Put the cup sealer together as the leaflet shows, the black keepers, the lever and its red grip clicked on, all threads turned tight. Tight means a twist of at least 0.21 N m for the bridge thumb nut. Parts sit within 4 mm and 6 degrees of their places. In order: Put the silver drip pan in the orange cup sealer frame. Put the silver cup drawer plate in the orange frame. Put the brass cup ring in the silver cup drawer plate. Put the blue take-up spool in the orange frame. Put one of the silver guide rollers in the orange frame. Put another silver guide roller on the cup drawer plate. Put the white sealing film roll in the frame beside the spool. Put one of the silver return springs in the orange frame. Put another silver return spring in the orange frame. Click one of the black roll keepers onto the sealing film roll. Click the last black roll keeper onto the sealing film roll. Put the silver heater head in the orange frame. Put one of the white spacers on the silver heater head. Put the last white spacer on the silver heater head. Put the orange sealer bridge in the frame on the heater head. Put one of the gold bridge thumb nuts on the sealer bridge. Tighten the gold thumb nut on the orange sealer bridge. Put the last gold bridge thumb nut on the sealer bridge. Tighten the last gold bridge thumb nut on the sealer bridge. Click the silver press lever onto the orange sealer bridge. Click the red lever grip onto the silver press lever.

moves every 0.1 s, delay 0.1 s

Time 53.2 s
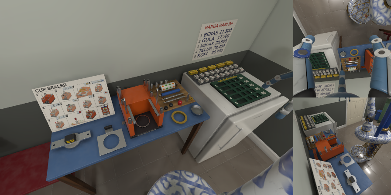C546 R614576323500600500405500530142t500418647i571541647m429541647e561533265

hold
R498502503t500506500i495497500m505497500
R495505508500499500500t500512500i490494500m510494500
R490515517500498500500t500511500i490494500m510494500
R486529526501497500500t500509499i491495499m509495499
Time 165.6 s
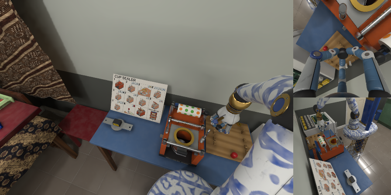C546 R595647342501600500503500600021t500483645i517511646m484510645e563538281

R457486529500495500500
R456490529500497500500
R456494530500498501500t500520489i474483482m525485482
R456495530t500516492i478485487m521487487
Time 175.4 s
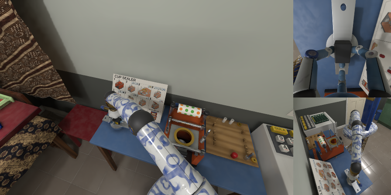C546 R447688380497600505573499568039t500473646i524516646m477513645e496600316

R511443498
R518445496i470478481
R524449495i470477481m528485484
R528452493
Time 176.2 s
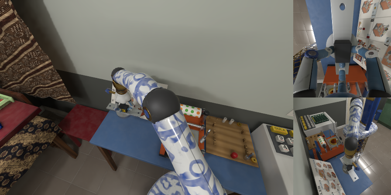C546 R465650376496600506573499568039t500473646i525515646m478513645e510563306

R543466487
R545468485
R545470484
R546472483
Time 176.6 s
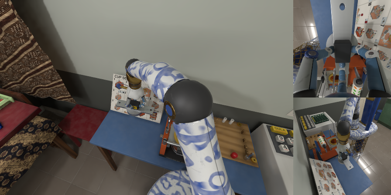C546 R486634369496600506573499569039t500473646i525515646m479513645e521549297

R547475482i470477480m526485484
R547477481
R547478480
R548480479
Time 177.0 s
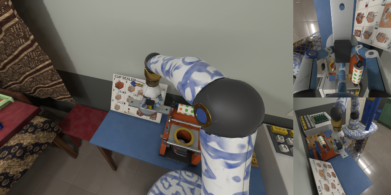C546 R506624362496600506573499569039t500473646i525515646m479513645e532540286

R548483478
R548485477
R548487476
R549489475
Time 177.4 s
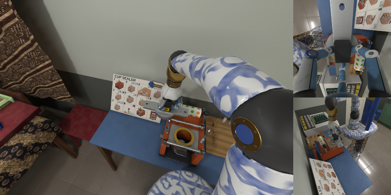C546 R525618354496600506573499569039t500473646i525515646m479513645e540534273

R548493474
R546498474
R538505476
R529511481
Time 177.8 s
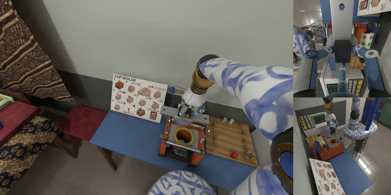C546 R548617342496600506573499569039t500473646i525515646m479513645e545531261

R517516489
R506517496
R501510499t501526487i469476480m525484485
R500502499
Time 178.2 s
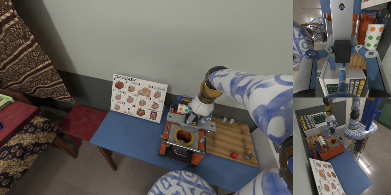C546 R554624338497600505573499569039t500473646i525515646m479513645e546531259

hold
hold
hold
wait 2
R501499500500500503500t501527487i469476479m524485486
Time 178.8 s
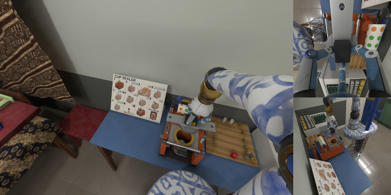C546 R554624338497600505573499569039t500473646i525515646m479513645e546531260

R502501501500501504500
R502506501500501503500
R501510500
R500512499
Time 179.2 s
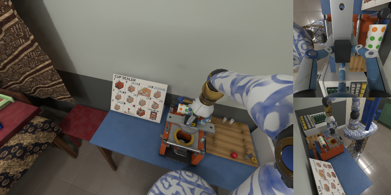C546 R554627338493600505573502568039t500473646i525515646m479513645e547531261

R500513499
R500515499
R500519499
R500524499
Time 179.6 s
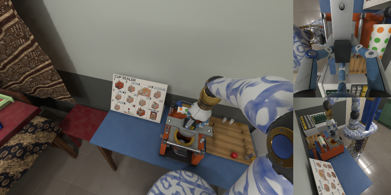C546 R554634338493600505573502568039t500473646i525515646m479513645e547532264

R500527500
R500525500t501527487m523485487
R501520499
R501510499
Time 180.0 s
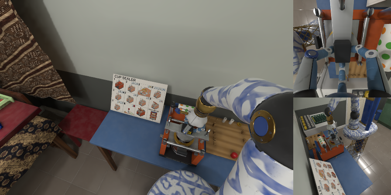C546 R554646338493600504573502568039t500473646i525515646m479513645e547533271

hold
hold
hold
hold
R500500500t501514495i483487492m512492495
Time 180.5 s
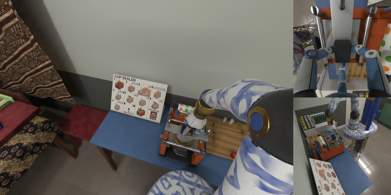C546 R554648338493600505573502568039t500473646i525515646m479513645e547534273

Rt500501500i499500500m501500500
Rt500499500i501500500m499500500
R500496500t500499500i501500500m499501500
R501484499t500499499i501500499m499501499
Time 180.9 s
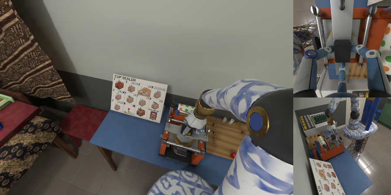C546 R554648338493600505573502568043t500470647i527516647m477514646e547534274

R502471499t500498499i502501499m498501499
R502464499t500493499i506503499m493504500
R501463500t500494500i504502500m493504501
R500468500m494503501
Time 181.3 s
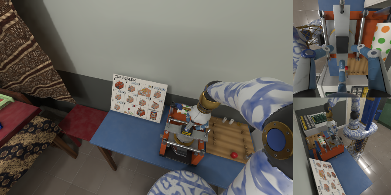C546 R555636338493600505573502568052t500465646i531518646m473516645e547532267

R499477500
R499489500
R500497500
hold
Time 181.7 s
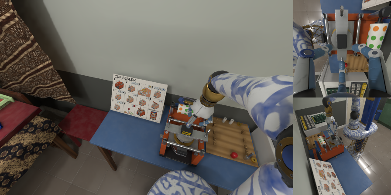C546 R555627338493600505573502568057t500463646i532518646m469518646e547531261

hold
B502496503
B506485512
B512471523
B517460531
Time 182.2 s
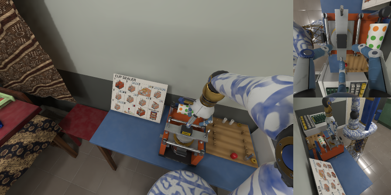C546 R555627338493600505573502568057t500463646i532518646m469518646e548531261

B520454536
B520452538
B518457534
B513467526
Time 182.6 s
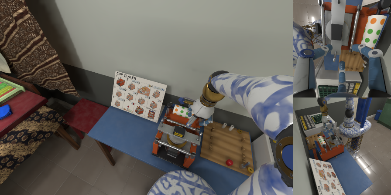C546 R555627337493600505573502568057t500463646i532518646m469518646e547531261

B507481515
hold
hold
hold
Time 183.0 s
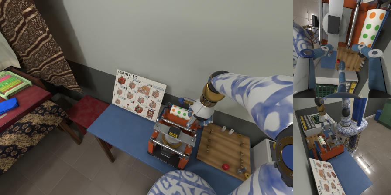C546 R555627338492600505573502568057t500463646i532518646m469518646e547531262

hold
hold
hold
hold
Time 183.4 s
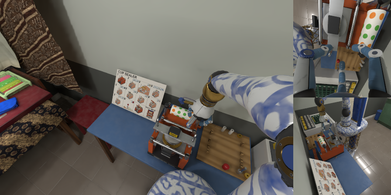C546 R555627338493600505573502568057t500463646i532518646m469518646e547531261

hold
R506499503t500505500i496497500m504498500
R515499507t500510500i491495500m509495500
R527507513t500503499i496498499m504498499
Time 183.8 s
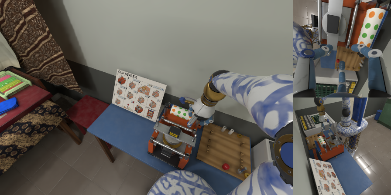C546 R556627338493600505573502568055t500465646i531518646m469518646e547531262

R536515517t500511497i485492495m514492495
R541521519501498499500t500503501i498499501m502499501
R543523519501495497500i499499502m501499502
R544524518502492496500t500502500i497498500m502498500
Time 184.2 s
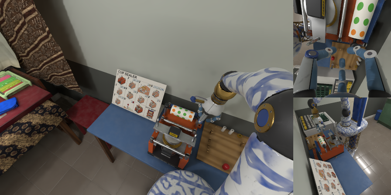C546 R570633345492600505572502569031t500475645i520512644m480512644e550534274

R543525517502491496500t500514494i483490492m517490492
R543526517502490495500t500499500i501501500m499501500
R543527517503489495500t500495502m494504503
R542527516503489495500
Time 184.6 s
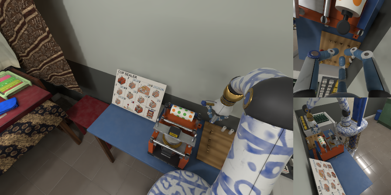C546 R591645354498600506561497579022t500479645i515509644m484509644e556541288

R542527515502490494500
R542527516502491495500
R541528516502491496500
R542530514502494496500
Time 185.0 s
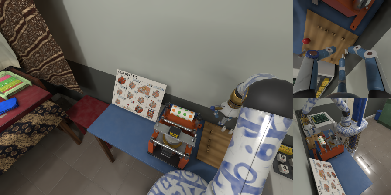C546 R608656360502600508550492586035t500474646i522513646m478513646e566550299

R541531514501497497500
R540532514
R537534512
R531537509
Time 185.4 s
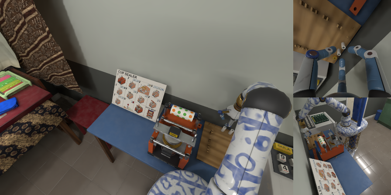C546 R628671367504600508544491589035t500474646i522513646m478513646e579564308

R523538507
R513533505
R505525503
R500513502
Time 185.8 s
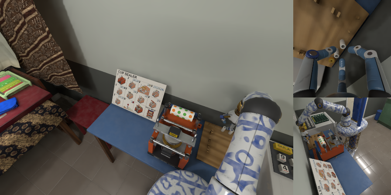C546 R636687369505600508544491589035t500474646i522513646m478513647e587579313

R499504501
hold
hold
hold
R500510502501500500500t500505500i497498500m504497500
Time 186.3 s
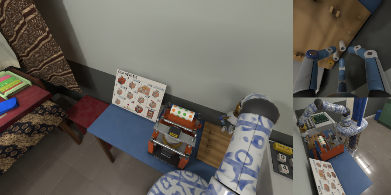C546 R636689370505599509544490589035t500474646i522513646m478513647e588581314

R500520503
R501522503t500505500m504497500
R501517502t500505500i497498500m504498500
R501509501t500505500i497498500m504498500
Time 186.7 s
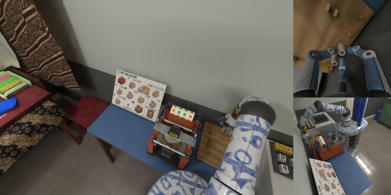C546 R636695371505599510544489589028t500478646i520512646m481511647e589586315

Rt500505500i497498500m505498500
Rt500502500i497498500m505498500
Rt500499500i497498501m505497500
Ri497498501m505497500
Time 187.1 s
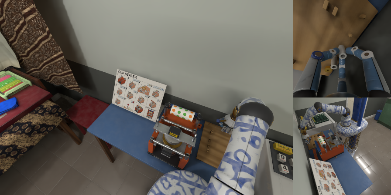C546 R637698371505599510544489589018t500483647i516509646m486508647e590588316

Ri498499500m500500499
Rt500507498i494497497m507496496
Rt500511495i488494493m512493492
R500498499
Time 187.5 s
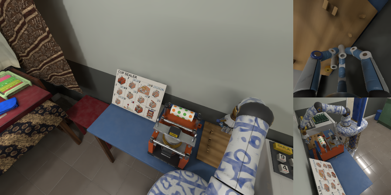C546 R637698371505599510544489589017t500482647i515508647m487507647e590587316

R500486500t500509496
R499472500i489493494
R494462496m512495494
R488459490500499500500t500510496i488492493m514494493
